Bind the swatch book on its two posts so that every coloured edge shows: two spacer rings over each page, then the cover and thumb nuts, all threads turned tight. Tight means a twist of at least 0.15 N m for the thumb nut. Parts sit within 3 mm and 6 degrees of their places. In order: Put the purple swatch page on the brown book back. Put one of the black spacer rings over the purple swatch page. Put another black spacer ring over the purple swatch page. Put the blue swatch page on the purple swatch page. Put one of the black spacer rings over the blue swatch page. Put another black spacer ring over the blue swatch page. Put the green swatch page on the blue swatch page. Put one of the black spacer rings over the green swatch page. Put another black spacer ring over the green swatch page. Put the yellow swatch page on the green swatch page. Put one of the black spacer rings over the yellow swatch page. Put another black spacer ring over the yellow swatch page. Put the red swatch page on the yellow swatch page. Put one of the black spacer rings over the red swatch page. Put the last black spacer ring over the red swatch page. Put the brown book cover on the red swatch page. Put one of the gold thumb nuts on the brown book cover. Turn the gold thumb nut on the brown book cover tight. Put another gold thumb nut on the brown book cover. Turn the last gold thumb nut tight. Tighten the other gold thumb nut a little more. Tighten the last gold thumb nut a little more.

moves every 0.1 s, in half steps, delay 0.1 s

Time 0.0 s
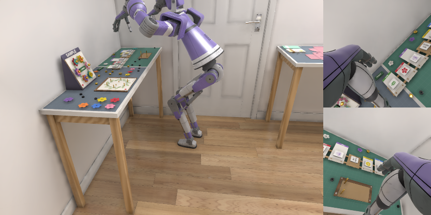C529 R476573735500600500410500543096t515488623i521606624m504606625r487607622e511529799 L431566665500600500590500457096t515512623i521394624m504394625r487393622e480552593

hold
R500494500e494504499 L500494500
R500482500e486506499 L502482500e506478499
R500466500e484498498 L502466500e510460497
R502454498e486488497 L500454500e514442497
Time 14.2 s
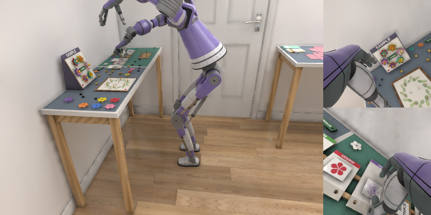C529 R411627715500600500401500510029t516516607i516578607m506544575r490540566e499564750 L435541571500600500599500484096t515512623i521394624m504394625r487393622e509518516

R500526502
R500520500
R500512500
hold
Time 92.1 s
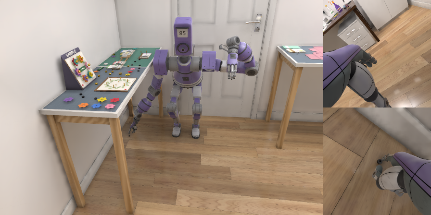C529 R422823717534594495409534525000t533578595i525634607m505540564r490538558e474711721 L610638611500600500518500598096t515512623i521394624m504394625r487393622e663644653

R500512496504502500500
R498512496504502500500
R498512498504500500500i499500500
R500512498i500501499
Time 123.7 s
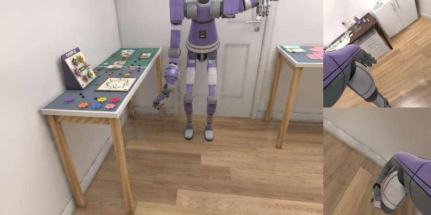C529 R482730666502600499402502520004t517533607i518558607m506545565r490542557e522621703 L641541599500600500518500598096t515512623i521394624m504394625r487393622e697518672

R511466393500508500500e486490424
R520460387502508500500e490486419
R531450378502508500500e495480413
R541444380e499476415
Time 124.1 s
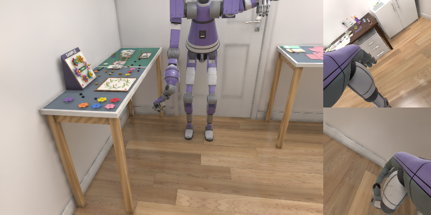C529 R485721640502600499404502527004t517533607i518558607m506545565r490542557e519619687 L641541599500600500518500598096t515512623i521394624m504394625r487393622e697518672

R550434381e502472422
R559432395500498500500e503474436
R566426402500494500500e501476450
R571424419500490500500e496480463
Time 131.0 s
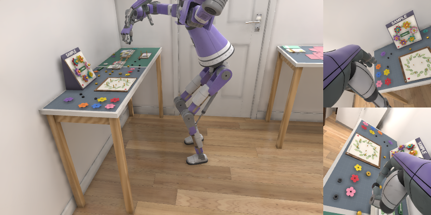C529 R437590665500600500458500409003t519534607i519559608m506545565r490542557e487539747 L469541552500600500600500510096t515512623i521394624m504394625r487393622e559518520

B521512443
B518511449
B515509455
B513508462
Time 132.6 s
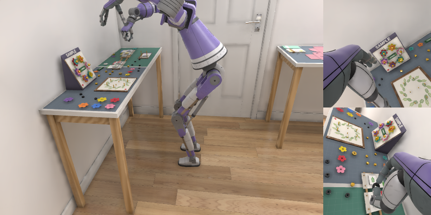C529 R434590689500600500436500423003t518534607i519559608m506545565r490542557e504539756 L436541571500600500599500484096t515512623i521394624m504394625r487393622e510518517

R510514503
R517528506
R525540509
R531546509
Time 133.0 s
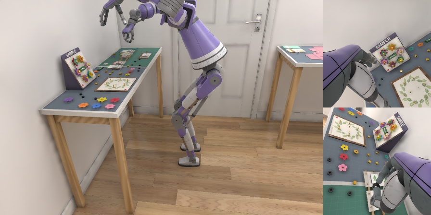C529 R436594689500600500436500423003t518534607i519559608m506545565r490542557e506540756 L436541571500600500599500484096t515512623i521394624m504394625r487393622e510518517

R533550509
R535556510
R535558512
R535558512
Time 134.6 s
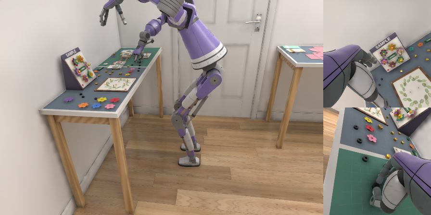C529 R450636694500600500436500423003t517534606i519559608m506545565r490542557e513555758 L436541571500600500599500484096t515512623i521394624m504394625r487393622e510518517

hold
Rt500503499
Rt500501500i500499500
Rt500499500i500501500
Rt500498500i500502500
Rt500497501i500503500
Rt500495501i499505500m500499502r500499502
Rt500495500i499506500m500499505r500499505
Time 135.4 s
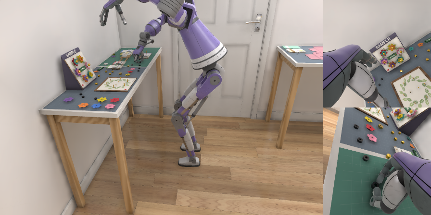C529 R450636694500600500436500423005t517532607i519561607m506545565r490542557e513555758 L436541571500600500599500484096t515512623i521394624m504394625r487393622e510518517

Rm500500506r500499505
Rm500500506r500499505
Rm500500505r500499504
R500498500
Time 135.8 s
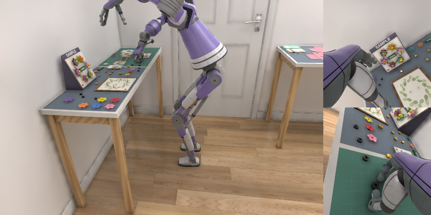C529 R450636694500600500436500423012t517528607i518566607m506544571r490541563e513555758 L436541571500600500599500484096t515512623i521394624m504394625r487393622e510518517

R500490500
R500482500r500500501
R500476500
R500478500
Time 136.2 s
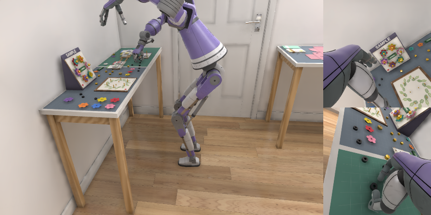C529 R450634694500600500436500423012t517528607i518567608m506544574r490540566e513555758 L436541571500600500599500484096t515512623i521394624m504394625r487393622e510518517

R500484500
hold
hold
hold
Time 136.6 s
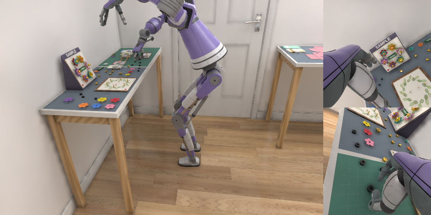C529 R450631694500600500436500423012t517528607i518567608m506544574r490540566e514553759 L436541571500600500599500484096t515512623i521394624m504394625r487393622e510518517

R504514498496500504500
R507528495491500507500
R506534497
R502528500e494506497
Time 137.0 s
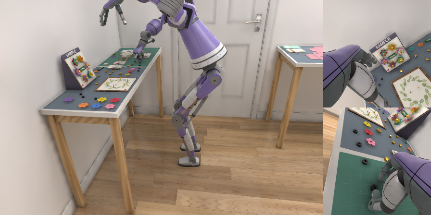C529 R451634693497600497436496423012t517528607i518567608m506544574r490540566e515555759 L436541571500600500599500484096t515512623i521394624m504394625r487393622e510518517

R500516500e492502497
Re498498500
hold
hold
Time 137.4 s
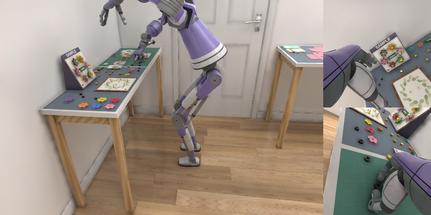C529 R451637693497600496436495423012t517528606i518567608m506544574r490540566e514556759 L436541571500600500599500484096t515512623i521394624m504394625r487393622e510518517

Rt500502500i500497500
Rt500505500i500495500
hold
Ri500495500
Ri500495500
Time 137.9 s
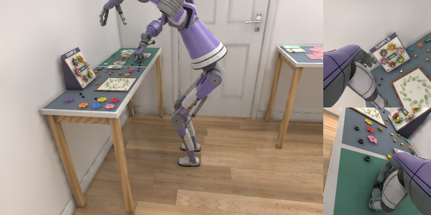C529 R451637693497600497436495423007t517531606i518563608m506544574r490540566e514556759 L436541571500600500599500484096t515512623i521394624m504394625r487393622e510518517

R500502498t500501501
Rt500498500i500500499
Rt500501499i500498499m500500499r500500499
Rt501502499m500500497r500500497
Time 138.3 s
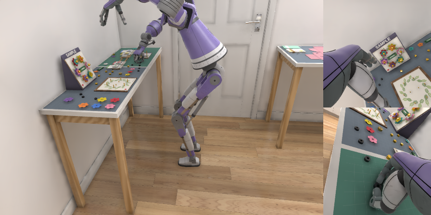C529 R451637693497600496436495423004t517532606i518560608m506544574r490540566e514556759 L436541571500600500599500484096t515512623i521394624m504394625r487393622e510518517

Rt501503499i501496499
R500500500m500500497r500500497
R500486500t500503500m500500497r500500497
R500466502i500496499m500500497r500500497
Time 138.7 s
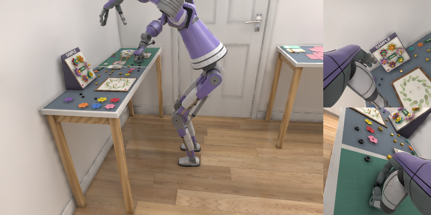C529 R451637693497600496436495423003t518533605i519559608m507544571r490540563e514556758 L436541571500600500599500484096t515512623i521394624m504394625r487393622e510518517

R500442502498500502500t500503499i500495498m500500497r500500497
R501422506
R506412517500500500500m500500497r500501498
R509414531
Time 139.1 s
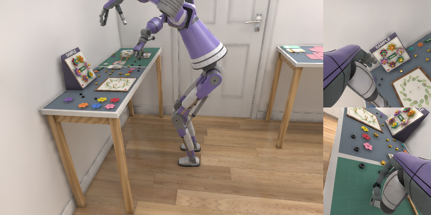C529 R451626693496600496436494423003t518533606i518559608m507544567r490540559e518552760 L436541571500600500599500484096t515512623i521394624m504394625r487393622e510518517

R519440554
R524472577m500501499r500501499
R529490591500502500500
R530502596
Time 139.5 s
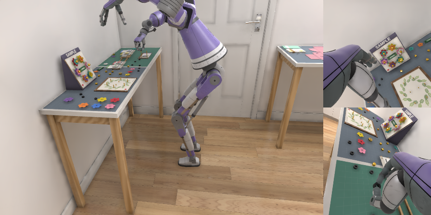C529 R454613704496600496436495423003t518533606i518559608m507544565r490541558e530547763 L436541570500600500599500484096t515512623i521394624m504394625r487393622e510518517

R531508592
R528512583
R520520564
R512526541
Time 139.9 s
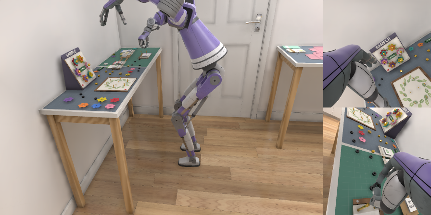C529 R461614723496600496435494424003t518533606i518559608m507545564r490542557e543545763 L436541571500600500599500484096t515512623i521394624m504394625r487393622e510518517

R506520519
hold
hold
hold
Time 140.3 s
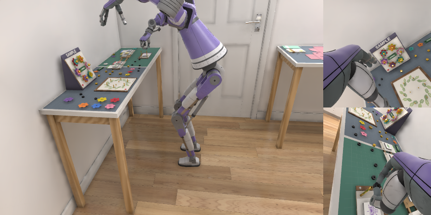C529 R462618729496600496436494424003t518533606i518559608m507545564r490542557e545545763 L436541571500600500599500484096t515512623i521394624m504394625r487393622e510518517

R502502498
R504506498500500498500
R506508497
R507508495500500496500
R504508496
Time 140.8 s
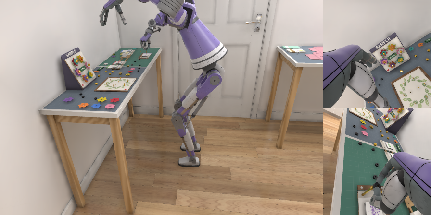C529 R463619728497600496436495424003t518533606i518559608m507545564r490542557e545545763 L436541571500600500599500484096t515512623i521394624m504394625r487393622e510518517

R500506498
R498506500
R496504498
R496504498
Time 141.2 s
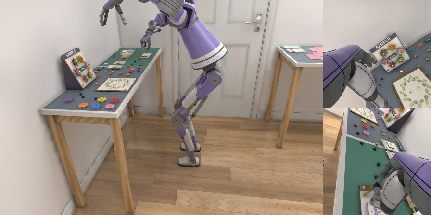C529 R464620728498600496435496424003t518533606i518559608m507545564r490542557e544545763 L436541571500600500599500484096t515512623i521394624m504394625r487393622e510518517

R496504500
R498506500
R498506500
R500508500
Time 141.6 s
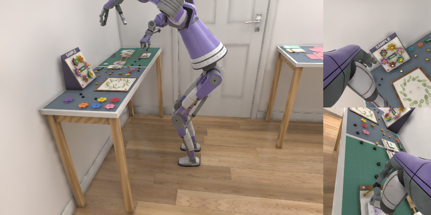C529 R463621727498600496435496424003t518533606i518559608m507545564r490542557e543546763 L436541571500600500599500484096t515512623i521394624m504394625r487393622e510518517

R502510500
R502512500
R502512500
R500512500
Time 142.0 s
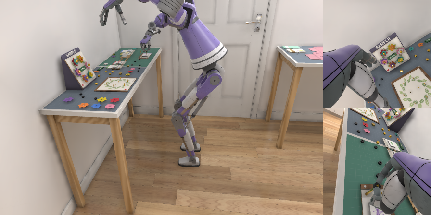C529 R463623727499600496435496424003t518533606i518559608m507545564r490542557e543546763 L436541571500600500599500484096t515512623i521394624m504394625r487393622e510518517

R500510500
R500512500
R500512500
R500512500
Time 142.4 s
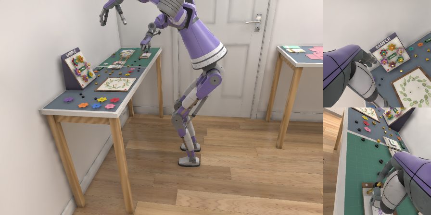C529 R463626727498600496435496424003t518533606i518559608m507545564r490542557e542547763 L436541571500600500599500484096t515512623i521394624m504394625r487393622e510518517

R500512500
R500512500
R500512500
R500512500
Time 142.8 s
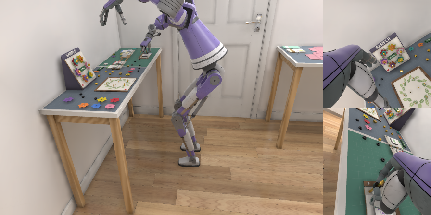C529 R463628727498600496435496424003t518533606i518559608m507545564r490542557e541547763 L436541571500600500599500484096t515512623i521394624m504394625r487393622e510518517

R500512500
R500512500
R500512500
R500512500
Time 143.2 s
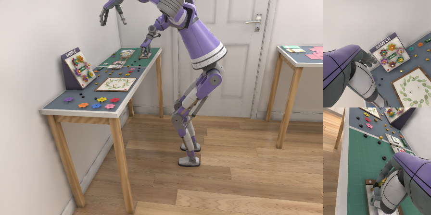C529 R463631727498600496435496424003t518533606i518559608m507545564r490542557e540548763 L436541571500600500599500484096t515512623i521394624m504394625r487393622e510518517

R500512500
R500512500
R500512500
R500512500
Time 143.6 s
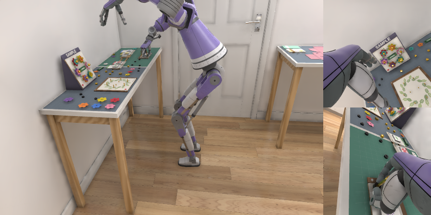C529 R463633727498600496436496424003t518533606i518559608m507545564r490542557e539549763 L436541571500600500599500484096t515512623i521394624m504394625r487393622e510518517

R500512500
R500510500
R500500500
hold
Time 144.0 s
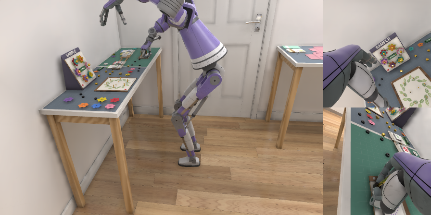C529 R463635727498600496436496424003t518533606i518559608m507545564r490542557e538549763 L436541571500600500599500484096t515512623i521394624m504394625r487393622e510518517

hold
hold
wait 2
Ri501496499
Rt500502499i500498499
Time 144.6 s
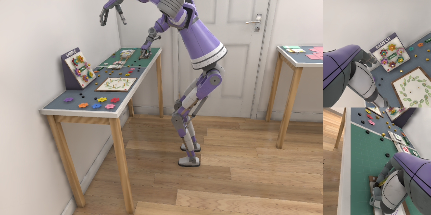C529 R463635727498600496435496424003t518533606i518559608m507545564r490542557e538549763 L436541571500600500599500484096t515512623i521394624m504394625r487393622e510518517

Rt500499500i500500499
Ri500501500
Rt500498500i500502500
Rt500497500i500502500
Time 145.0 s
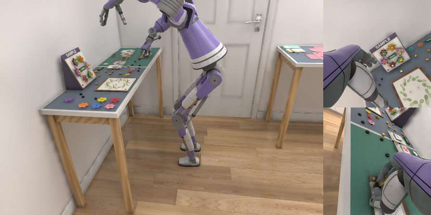C529 R463635727498600496435496424005t518532606i518560608m507545564r490542557e538549763 L436541571500600500599500484096t515512623i521394624m504394625r487393622e510518517

Rt500496501i499503499
Rt500496500i499506500m500499504r500499504
Rm500499507r500499505
Rm500499507r500499503
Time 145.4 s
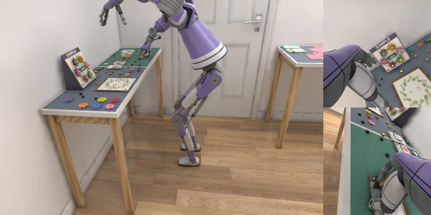C529 R463635727498600496435496424010t518528607i518564608m507544565r490542558e538549763 L436541571500600500599500484096t515512623i521394624m504394625r487393622e510518517

Rm500500505r500499505
Rm500500503
hold
R500484500
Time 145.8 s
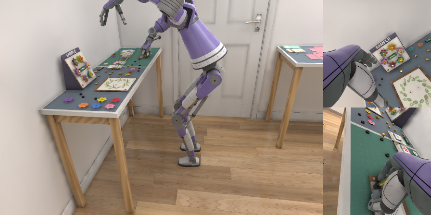C529 R463635727498600496435496424013t518527606i517567608m507543573r490540564e538549763 L436541571500600500599500484096t515512623i521394624m504394625r487393622e510518517

R500460500m500500501
R500432500500502500500r500500501
R500414500500504500500
R489420487500514500500
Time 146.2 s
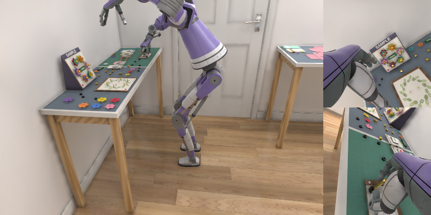C529 R463627727498600496435496424013t518527606i517567608m507543574r490540566e541547763 L436541571500600500599500484096t515512623i521394624m504394625r487393622e510518517

R475440467500526500500
R463468448500534498500
R456484439500538500500
R454498435500538500500
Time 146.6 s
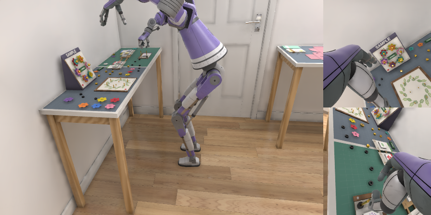C529 R459615722498600498424497435013t518527606i517567608m507543574r490540566e543545763 L436541571500600500599500484096t515512623i521394624m504394625r487393622e510518517

R454504435500538500500
R459508431500538502500
R465510432500540502500e427522490
R471510427500540502500e417526483
